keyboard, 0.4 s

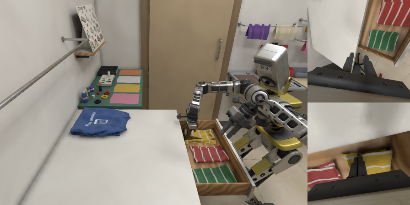R 248 825 1061, -7 100 0, -4 0 100, 2. L 330 533 702, -50 87 -2, 87 50 3, 29. Base. Camera 1526, 1 48 88, 100 -2 0

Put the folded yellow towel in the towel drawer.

R> r10 s8 i3 x2
